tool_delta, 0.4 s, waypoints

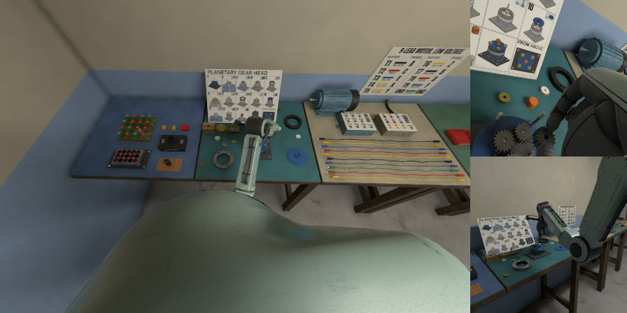R 143 715 530, 2 100 3, 64 -4 77, 9, tips 23 35 129, 25 73 132, 8 54 77, -13 51 68. Base. Camera 1712, 0 86 51, 100 0 0

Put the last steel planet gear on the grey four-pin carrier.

R494497510500499506491t500510495i501490495m500500500r500500501
